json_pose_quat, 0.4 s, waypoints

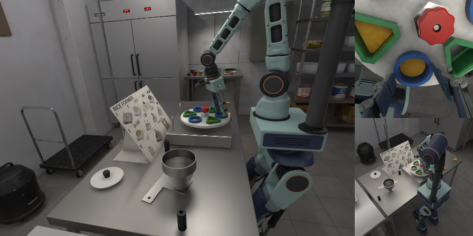R 246 -115 153, -24 -13 -96, 49 -87 0, 67. Base. Camera 257 839 502, 22 -90 -38, -98 -21 -6
{"arm": {"position": [0.246, -0.115, 0.153], "rotation": [0.034, 0.959, 0.249, -0.133], "gripper": 0.067}, "base": [0.000, 0.000, 0.000]}

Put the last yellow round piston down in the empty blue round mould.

{"arm": {"position": [0.243, -0.134, 0.181], "rotation": [0.027, 0.965, 0.229, -0.126]}}
